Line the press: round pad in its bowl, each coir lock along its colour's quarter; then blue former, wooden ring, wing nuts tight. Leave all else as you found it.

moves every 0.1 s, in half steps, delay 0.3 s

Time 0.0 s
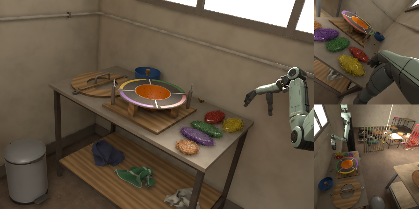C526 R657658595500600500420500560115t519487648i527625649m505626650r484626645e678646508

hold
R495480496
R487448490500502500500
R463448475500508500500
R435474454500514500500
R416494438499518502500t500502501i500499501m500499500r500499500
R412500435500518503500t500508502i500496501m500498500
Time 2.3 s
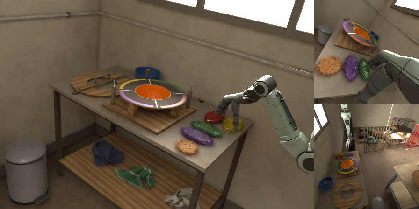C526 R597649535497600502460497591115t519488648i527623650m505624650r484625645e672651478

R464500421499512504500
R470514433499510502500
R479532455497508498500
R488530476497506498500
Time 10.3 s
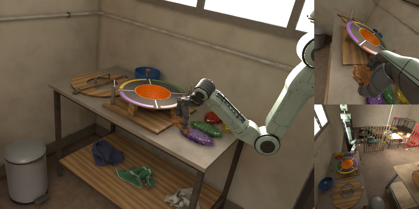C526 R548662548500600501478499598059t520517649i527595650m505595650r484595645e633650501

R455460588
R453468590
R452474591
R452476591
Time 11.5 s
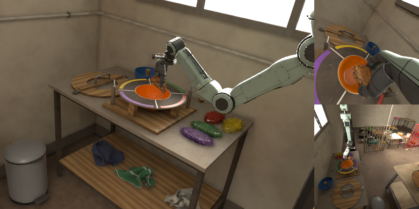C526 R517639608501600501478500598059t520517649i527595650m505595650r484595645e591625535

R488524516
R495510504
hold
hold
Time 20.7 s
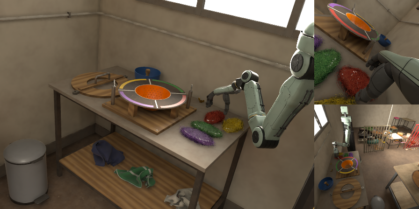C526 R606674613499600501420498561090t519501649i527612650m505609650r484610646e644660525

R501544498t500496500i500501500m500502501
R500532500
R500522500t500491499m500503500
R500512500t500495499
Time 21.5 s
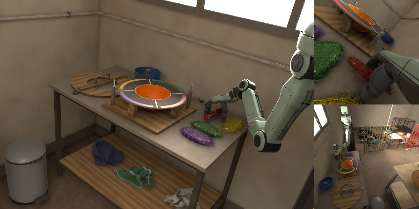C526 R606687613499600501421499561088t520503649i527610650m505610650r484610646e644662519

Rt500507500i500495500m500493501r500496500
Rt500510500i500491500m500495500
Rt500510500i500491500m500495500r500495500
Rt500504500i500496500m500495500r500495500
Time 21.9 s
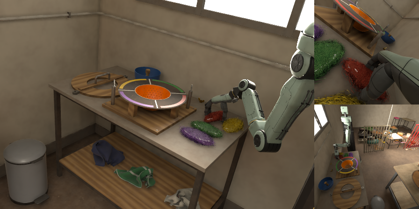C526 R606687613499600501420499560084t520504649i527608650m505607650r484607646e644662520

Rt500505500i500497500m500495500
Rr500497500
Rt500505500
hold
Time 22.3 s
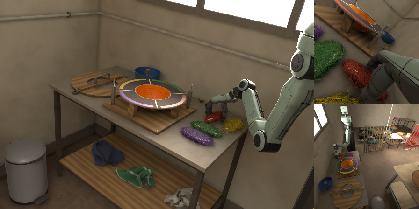C526 R606687613500600501420499560071t520509649i527599650m505601650r484600645e644662520

Rt500503500i500498500r500497500
Rt500508500i500495500m500498500r500495500
Rt500513499i500493499m500496499r500495500
Rt501515499i500492499m500495499r500496500
Rt501513499i500493499m500495499r500496500
Rt500507500i500496500m500496500r500495500
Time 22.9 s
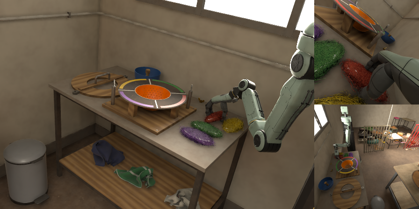C526 R606687613500600501420499560066t520512649i527596650m505598650r484595646e644662520

Rt500503500m500496500r500494500
Rm500497501
Rt500501500r500496500
hold
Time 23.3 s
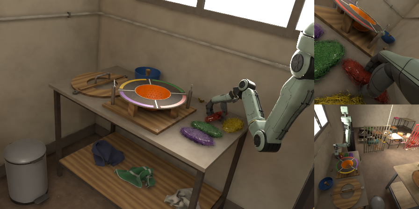C526 R606687613500600500420499560050t520522648i527589649m505592649r484590646e644662520

R498492499t500501500m500499500
R496460499t500500501i500501501m500501500r500502500
R488426499i500503501m500502500r500506500
R475410494t500499500r500507500
R463408490i500502500
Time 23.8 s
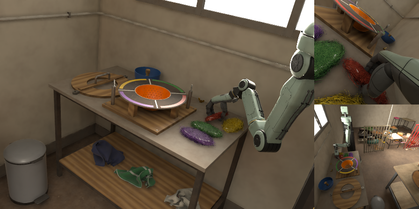C526 R606686613500600500420499560048t520522648i527588649m505590650r484585646e644662520

R457408491
R454408491
R454408491
R453410490
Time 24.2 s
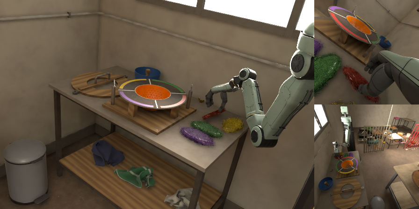C526 R601668612499600501420499560051t520521649i527591650m505591650r484592646e642660527

R448416486502500504500
R438426484505500506500
R421444482
R408466479
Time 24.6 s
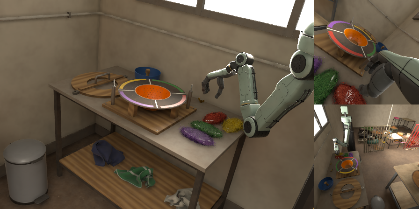C526 R591648610499600501420499560052t520521648i527592650m505592650r484592646e635654540

R401486479497500498500
R401502479495500496500
R402514477
R405526477500498500500
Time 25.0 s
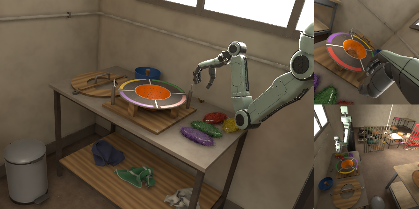C526 R574635606497600503420496560052t520521648i527592650m505592650r484592646e624649545

R408536479
R421546482
R450554488
R476548495
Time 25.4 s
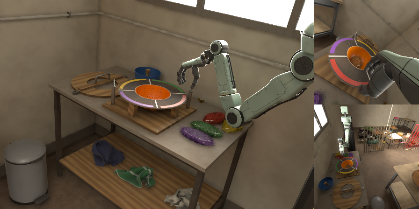C526 R552638601500600501420499560052t520521648i527592650m505592650r484592646e613647543

R493526500
hold
hold
hold
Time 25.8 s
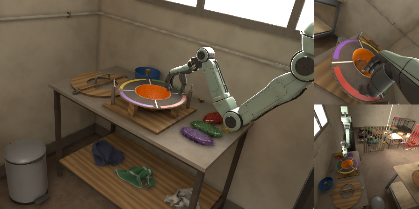C526 R540648598500600501420499560052t520521648i527592650m505592650r484592646e610649537

R510468503500502500500t500497500i500503500m500503500r500503500
R524444505t500494500i500506500m500506500r500506500
R556464509500504500500t500491500i500509500m500509500r500509500
R588498515498506499500t500489500i500510500m500510500r500511500
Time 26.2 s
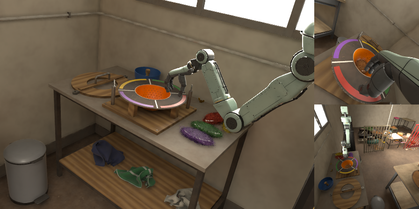C526 R540649598499600501420499560052t520521648i527592650m505592650r484592646e611649537

R603514519497506500500t500488500i500511500m500511500r500511500
R603518519498506499500t500490500i500509500m500509500r500509500
R601524518498508499500m500506500
R599528518500508500500
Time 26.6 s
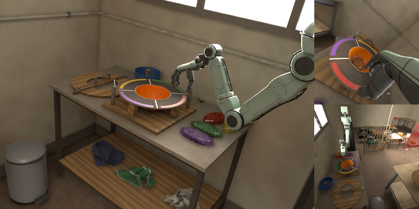C526 R551642601499600501422498562069t520512648i527601650m505600650r484601646e614649540

R597536517501508498500
R592544516500508497500
R586554514498506499500
R584562515498506499500
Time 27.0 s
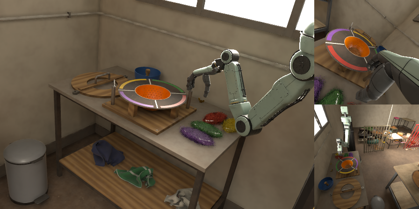C526 R574647604498600501425498566088t520503648i527609650m505609650r484610646e627654537

R581564515500508497500
R575564513501508498500
R553564509
R529558504
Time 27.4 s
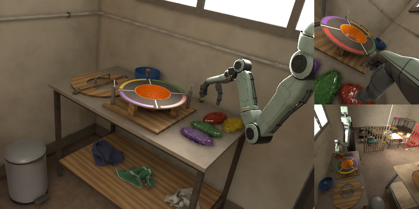C526 R594659608498600500429499570088t520502648i527609650m505610650r484610646e638659529

R510534500
R500510500
R499500502500502500500
hold
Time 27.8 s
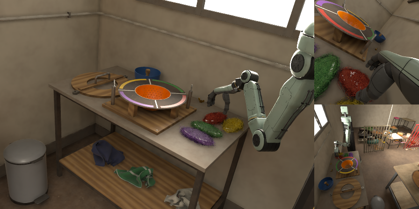C526 R606672610499600500431499573088t520502648i527609650m505610650r484610646e643662520

hold
R498526499
R497550500
R500554500
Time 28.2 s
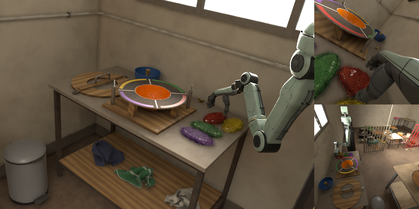C526 R606674610499600500432499573088t520502648i527609650m505610650r484610646e644662519

R500546500
R500534500
R500520500
R500510500
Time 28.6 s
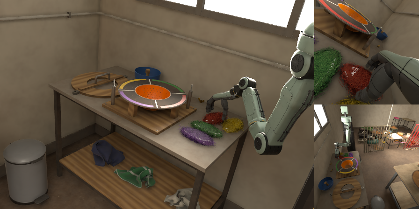C526 R606682610499600500432499573088t520502648i527609650m505610650r484610646e644663515

hold
hold
Rt500505500i500497500m500496500r500497500
Rt500509500i500494500m500493500r500494500
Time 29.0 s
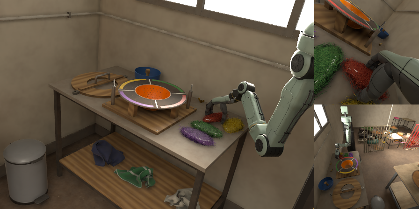C526 R606687610499600501432499573088t520502648i527609650m505609650r484610646e645663513

Rt500512500i500491500m500490500r500491500
Rt500514500i500490500m500488500r500490500
Rt500506500i500495500m500494500r500495500
Rt500506500m500499500r500495500
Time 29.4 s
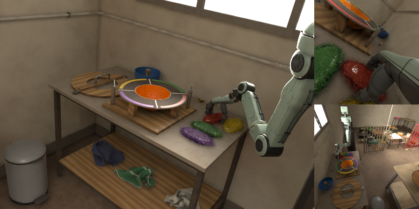C526 R606687610499600501432499573081t520506648i527605650m505605650r484606646e645663513

Rt500512500i500496500m500499500r500495500
Rt501515499i500494499m500497499
Rt501515499i500493499
Rt501513499i500493500m500495500r500496500
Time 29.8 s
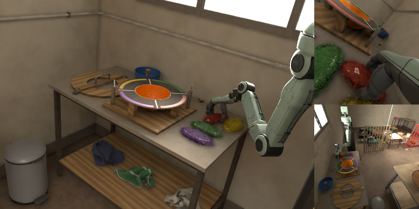C526 R606687610499600500432499573068t520512648i527599650m505598650r484598646e645663513

R498504499t500510499i500494500m500495500r500495500
Rm500495500r500495500
Rt500503500i500496500m500496500r500494500
Rt500500501m500497500
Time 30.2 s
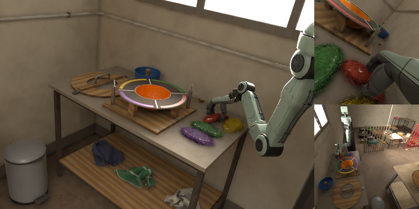C526 R606687610499600500432499573049t520525648i527591650m505594649r484593646e645663513

Rt500498501i500498500r500496500
R500492500m500498500r500496500
R498460499i500499500
R490428497500498500500
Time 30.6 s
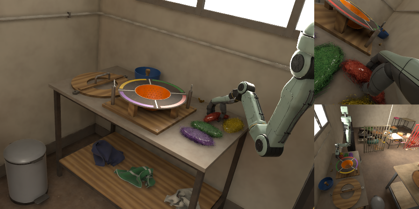C526 R606687610499600501432499573040t520529648i527588650m505589649r484587646e645663513

R474412495500496500500m500499500
R461408496500496500500
R455410494500496500500t500499500r500499500
R453410493498494499500
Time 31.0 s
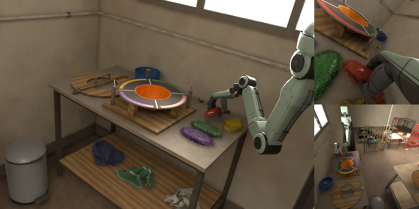C526 R604676610499600501431499572042t520527648i527587650m505588649r484584646e644663516

R452410491498494499500
R452410491499494502500
R449414492502494504500
R441424489505496504500
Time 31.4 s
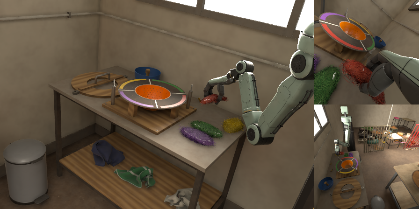C526 R594656608499600501428499570043t520526648i527587650m505587649r484583646e638659529

R426440485505496504500
R412462485502494504500
R402486485496494499500
R400502483494494495500
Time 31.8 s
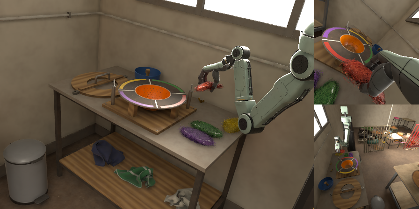C526 R582638606498600503426496567043t520526648i527587650m505587649r484583646e630653541

R403516483497494498500
R406528483500494500500
R408536484500494500500
R421542486
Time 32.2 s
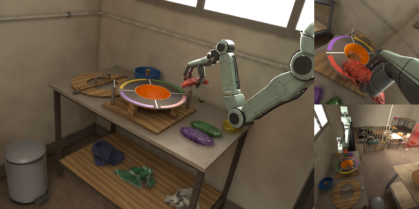C526 R560636602499600500423499564043t520526648i527587650m505587649r484583646e617648544

R449550492500496503500
R476546495
R494526498
hold
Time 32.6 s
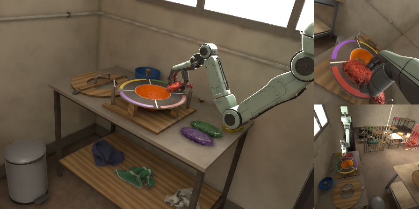C526 R541644599500600500421500561043t520526648i527587650m505587649r484583646e609647540

hold
hold
R504522501
R504542501
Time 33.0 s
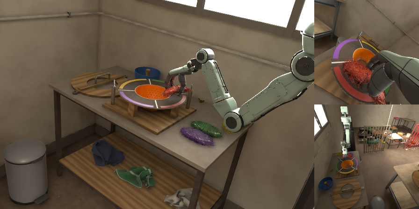C526 R540649599499600500420499560043t520526648i527587650m505587649r484583646e611649537

R503542500
R500532500
R500522500
R501514498i500501500
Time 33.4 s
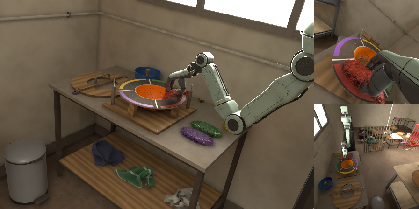C526 R540655599499600500420499560043t520526648i527587650m505587649r484583646e613651535

R500506500t499495501i500506501m500505501r500506500
R500502500t499485501i500515501m500515501r500515501
Rt500478500i500520500m500521500r500523500
Rt500480499i500516499r500520499
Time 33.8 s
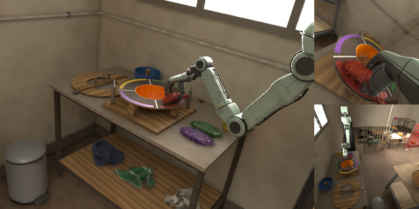C526 R540659599499600500420499560043t520525648i527588650m505587649r484583646e615652533

Rt500484499r500513499
Rt500493499m500503500r500506499
Rt500499500
Rt500503500
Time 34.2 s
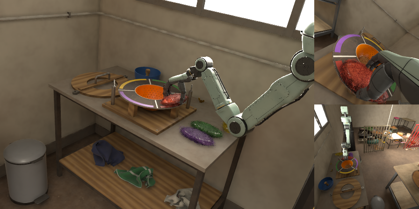C526 R540659599499600500420499560085t519504649i527608650m505608650r484607646e615652533

hold
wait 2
R502466501
R510434500
R541440498
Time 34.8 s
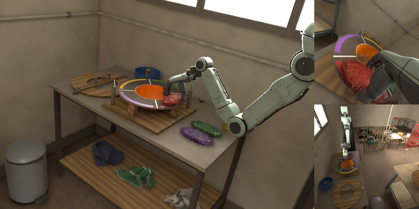C526 R540659599499600500420499560088t519502648i527610650m505609650r484610645e615652533

R576464499
R596484499
R604496497
R605506496
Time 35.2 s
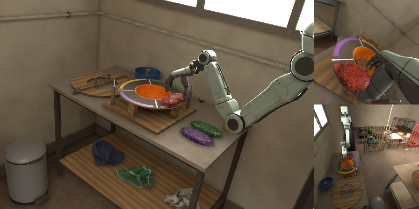C526 R544649599499600501420498560088t519502648i527610650m505609650r484610645e614650536

R604510497500498497500
R603518499
R601524498
R601532498
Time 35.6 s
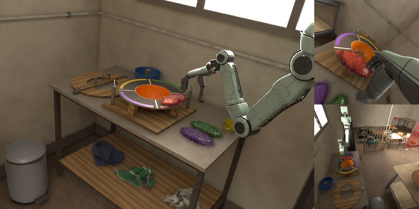C526 R566647598498600501420498560088t519502648i527610650m505609650r484610645e624654535

R600536497498498499500
R597540497
R594540497
R594540497
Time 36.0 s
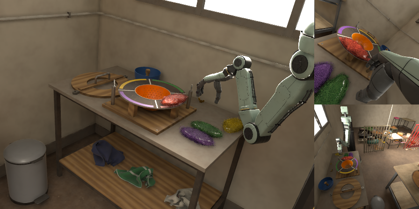C526 R588652597498600501420498559088t519502648i527610650m505610650r484610645e636659529

R595540496
R595540496
R590540497500498497500
R564546498
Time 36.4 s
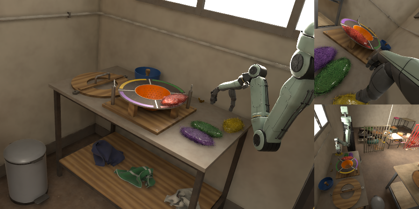C526 R609661596498600501419498559088t519502648i527610650m505610650r484610645e645662520

R534548501
R514530501
R503510500
hold
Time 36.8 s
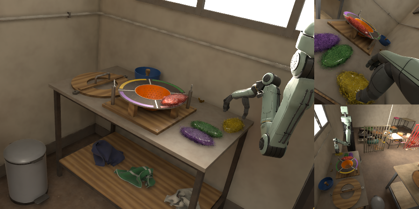C526 R628670596498600500418498558088t519502648i527610650m505610650r484610645e649663513

hold
R500524503
R500548503
R500552500
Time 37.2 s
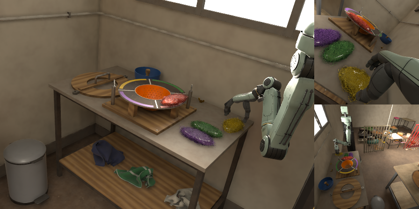C526 R630674596499600500418499558088t519502648i527610650m505610650r484610645e649663510

R500544500
R500534500
R500522500
hold
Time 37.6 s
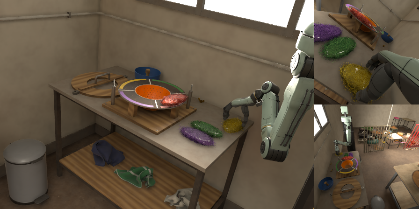C526 R630682596499600500419499558088t519502648i527610650m505610650r484610645e648664507

hold
Rt500504500i500498500m500498500r500498500
Rt500507500i500494500m500494500r500495500
Rt500510500i500491500m500491500r500491500
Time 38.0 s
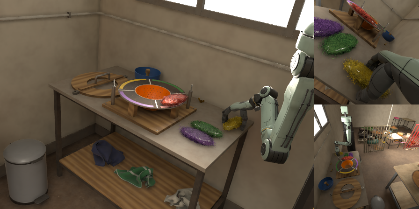C526 R630687596499600500419499558088t519502648i527610650m505610650r484610645e648664504

Rt500511500i500489500m500489500r500489500
R500502500t500506500i500489500m500489500r500489500
Rt500505500i500495500m500495500r500495500
Rt500505500i500496500m500496500r500497500
